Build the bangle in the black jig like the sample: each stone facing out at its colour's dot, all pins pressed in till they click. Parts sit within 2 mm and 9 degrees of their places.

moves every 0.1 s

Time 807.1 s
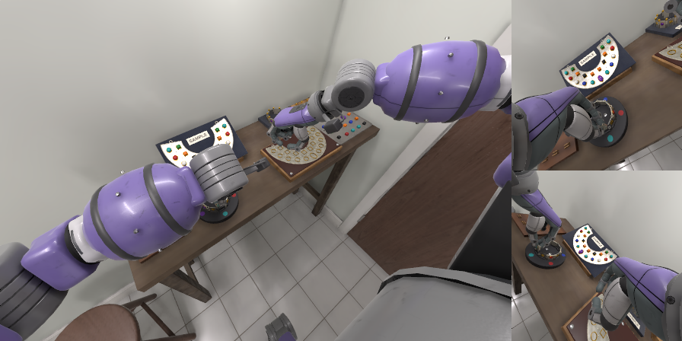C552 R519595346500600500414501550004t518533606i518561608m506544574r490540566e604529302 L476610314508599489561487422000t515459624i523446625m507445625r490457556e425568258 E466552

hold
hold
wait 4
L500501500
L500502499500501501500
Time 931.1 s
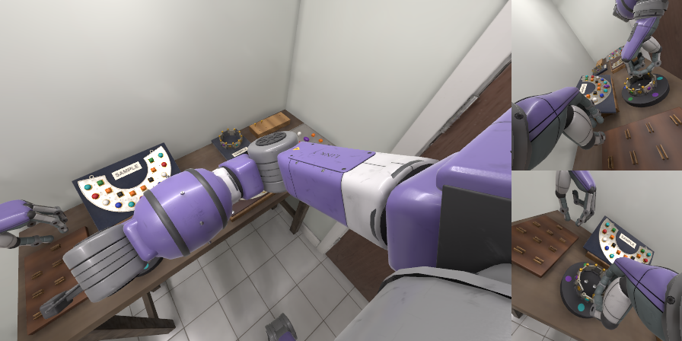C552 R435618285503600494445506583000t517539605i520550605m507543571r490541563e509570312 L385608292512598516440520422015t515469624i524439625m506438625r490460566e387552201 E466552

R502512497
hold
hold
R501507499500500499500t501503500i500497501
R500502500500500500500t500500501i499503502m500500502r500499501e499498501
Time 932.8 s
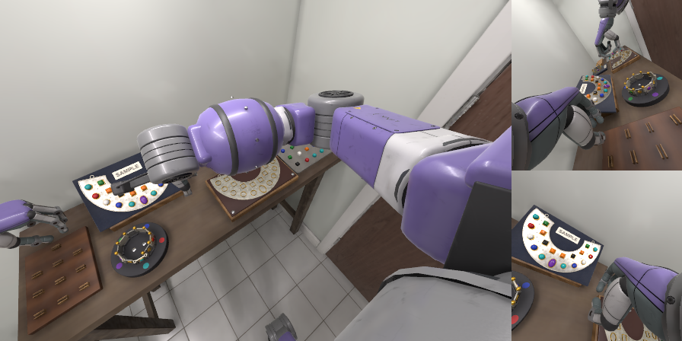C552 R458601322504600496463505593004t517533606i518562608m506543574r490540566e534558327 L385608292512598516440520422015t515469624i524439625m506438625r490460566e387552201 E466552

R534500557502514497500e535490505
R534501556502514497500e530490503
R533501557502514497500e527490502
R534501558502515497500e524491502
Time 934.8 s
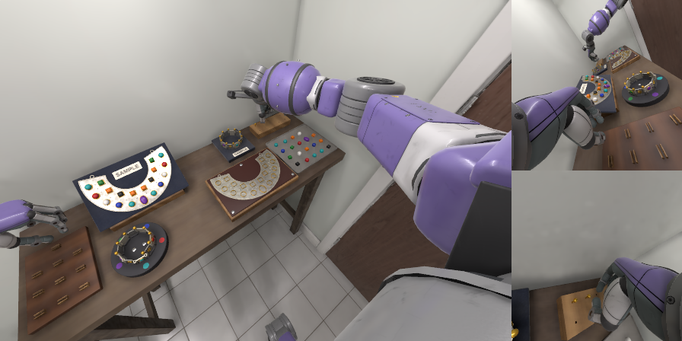C552 R507616404513599496520501598004t517533606i518562608m506543574r490540566e549552329 L385608293512598516440520422015t515469624i524439625m506438625r490460566e387552201 E466552

hold
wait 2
R499500500e500496501
Re499490503
Re499485504
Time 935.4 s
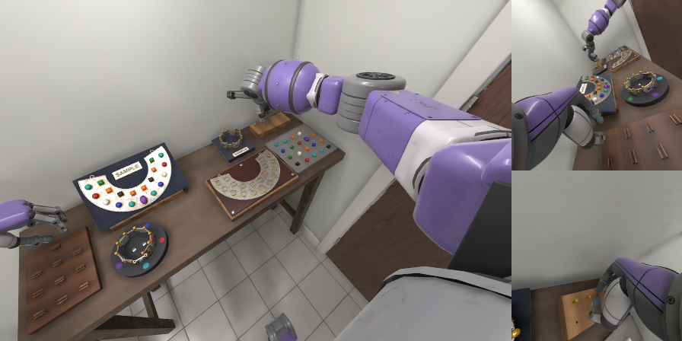C552 R507616404513599497520501598004t517533606i518562608m506543574r490540566e548551330 L385608293512598516440520422015t515469624i524439625m506438625r490460566e387552201 E466552

Re498484505
Re498484504
Re497484504
Re496484504
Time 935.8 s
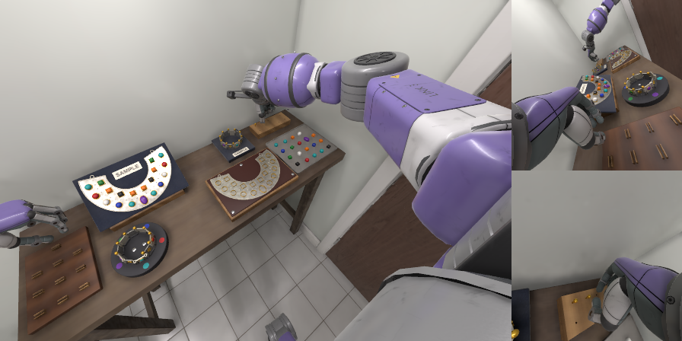C552 R507616404514599497520501598004t517533606i518562608m506543574r490540566e548544332 L385608293512598516440520422015t515469624i524439625m506438625r490460566e387551201 E466552

Re495485503
hold
hold
hold
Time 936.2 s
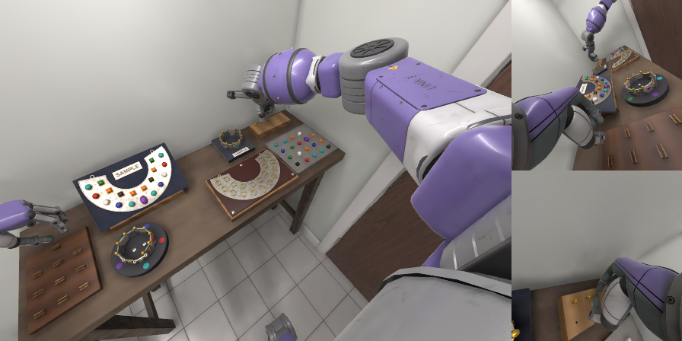C552 R507616404513599497520501598004t517533606i518562608m506543574r490540566e546540332 L385609293512598516440520422015t515469624i524439625m506438625r490460566e387552201 E466552

hold
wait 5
R498504501501500500500
R496509502
R496512502501499499500
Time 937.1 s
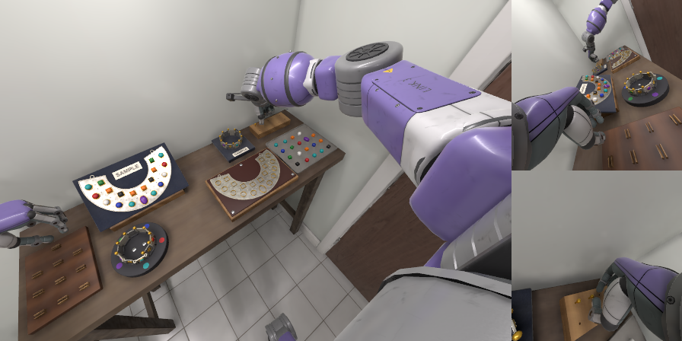C552 R506618405514599497520500598004t517533606i518562608m506543574r490540566e545542332 L385609293512598516440520422015t515469624i524439625m506438625r490460566e387552201 E466552

R497511501
R500507500
R500503500
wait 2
R499500500t500502500i500497500
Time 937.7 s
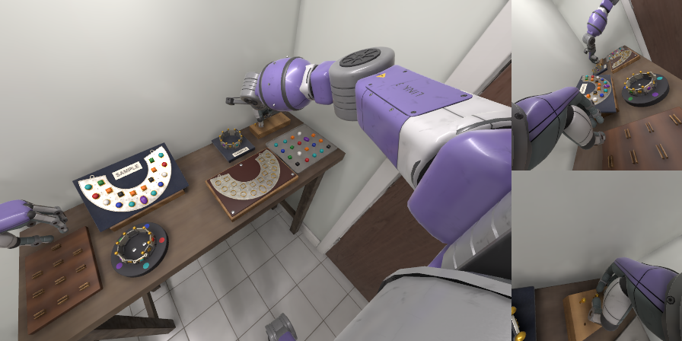C552 R506621405514599498519499598004t517533606i518562608m506543574r490540566e543544332 L385609293512598516440520422015t515469624i524439625m506438625r490460566e387552201 E466552

R499499500t500504500i500495500
Rt500504500
Ri501495500
Rt500502500i501495500
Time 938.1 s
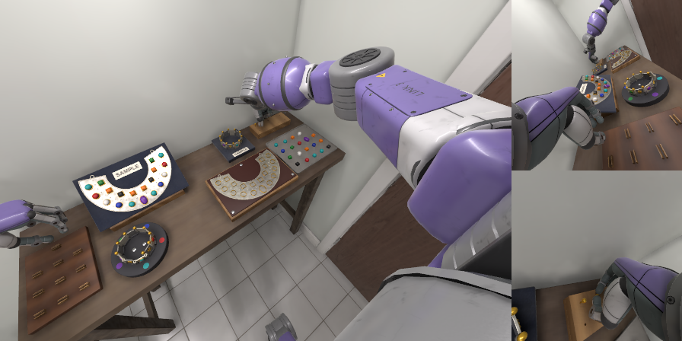C552 R505621405514599498519499598000t517536606i518557608m506543574r490540566e543543332 L385609293512598516440520422015t515469624i524439625m506438625r490460566e387552201 E466552

Rt500497500i501495500
R500496500t500498499i500499499
R500491500t500502498i500498498m500500498r500500498
R500486500m501500497r500500497
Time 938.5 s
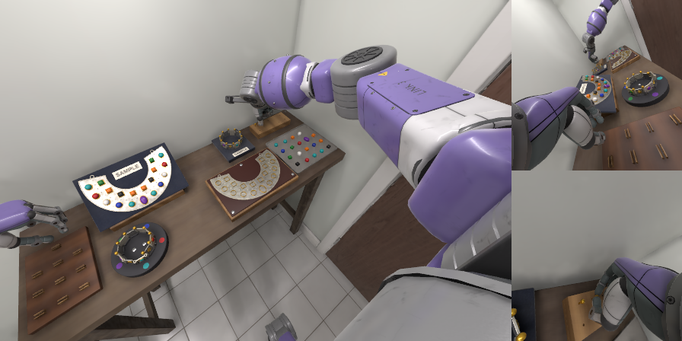C552 R505619405514599498519499598000t517535606i519554608m506543574r490540566e544543332 L385609293512598516440520422015t515469624i524439625m506438625r490460566e387552201 E466552

R500484500i500497498e504488502
R499480498m500500497r500500497
R496476494m500500497r500500497
R487472481t501503499m500500497
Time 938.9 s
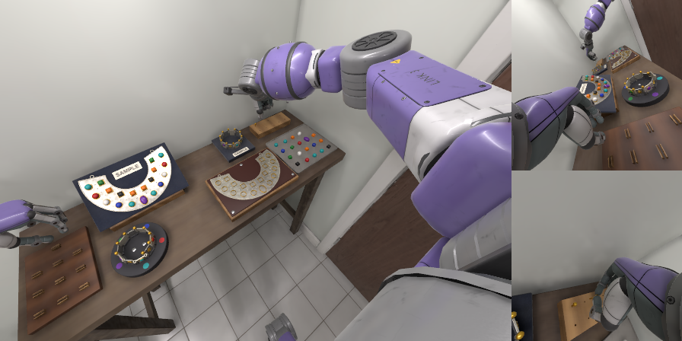C552 R505611404514599498519499598000t517536606i519554607m506543570r490540562e547537333 L385608292512598516440520422015t515469624i524439625m506438625r490460566e387552201 E466552

R478471466500499500500m500500497r500501498
R469477452499497500500m500500497r500501498e508484500
R465486445499495500500e500488501
R461494441499494500500e493493501
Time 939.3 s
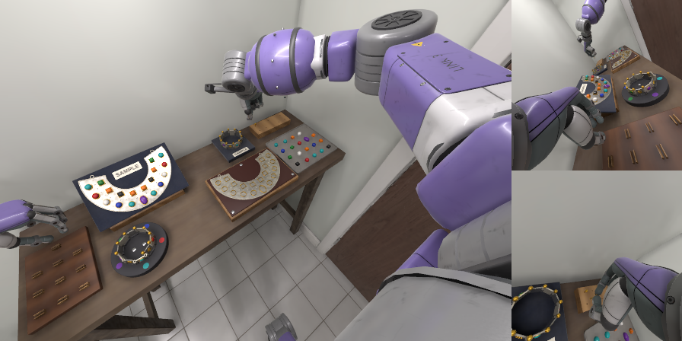C552 R494601387514599499515499599000t518536606i519554607m507543566r490541559e550531333 L385608292512598516440520422015t515469624i524439625m506438625r490460566e387552201 E466552

R462499441499493500500m500501499r499501499e487498501
R462500441499492500500e482500501
R461501439499491500500e477501501
R461501439499491500500e472503500
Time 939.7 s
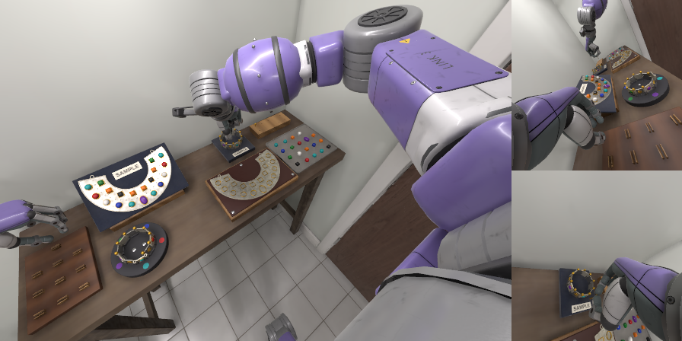C552 R478601363514599500504499600000t518536606i519554607m507544565r490542558e543531333 L385609292512598516440520422015t515469624i524439625m506438625r490460566e387552201 E466552

R462500440499490500500e468503499
R463501442500490500500e465503497
R463502442500490500500e460504495
R462500443499490500500e458504492
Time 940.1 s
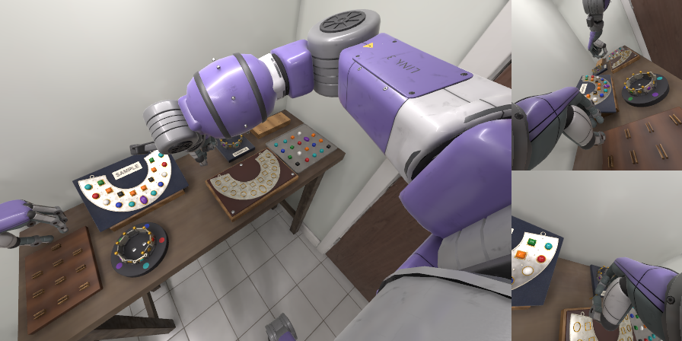C552 R463601339514599503490499600000t518536606i519554607m507544565r489542558e529532332 L385608293512598516440520422015t515469624i524439625m506438625r490460566e387551201 E466552

R463501442499490499500e455506489
R462499441499491500500e452506485
R463501441500492500500e451507481
R462500441500492500500e450507476
